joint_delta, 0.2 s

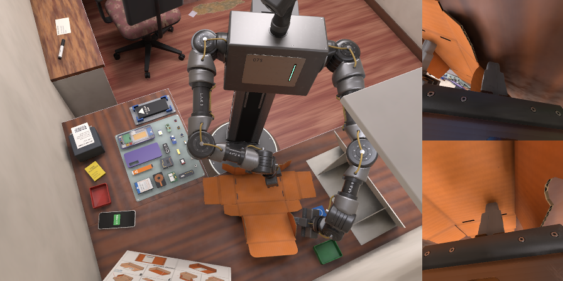R joints 71 3 -96 91 -63 -13 73, 423 78 14, -6 34 -94, -99 -15 1, 0. L joints 79 13 -114 39 -59 52 37, 598 144 28, -27 -58 -77, 95 -5 -30, 0. Torso joints 786. Base. Camera 936 -208 1352, -46 0 -89, -7 100 3

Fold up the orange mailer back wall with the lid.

R493498494485509497485500 L511484455507478568492501 T499 B500500500
